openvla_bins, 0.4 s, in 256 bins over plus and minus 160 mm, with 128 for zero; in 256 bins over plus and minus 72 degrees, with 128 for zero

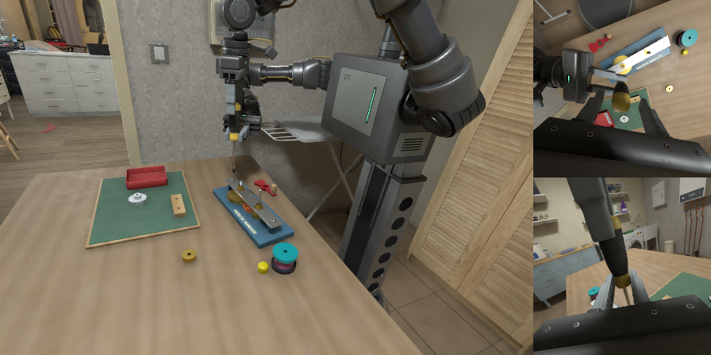R -88 -114 720, -15 51 -85, -99 -13 10, 26. L -82 -183 678, -7 88 47, -15 46 -88, 61. Base. Camera 462, 8 -88 -47

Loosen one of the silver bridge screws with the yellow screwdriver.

128 128 128 128 128 128 0 125 157 143 128 128 128 141 128 128 128
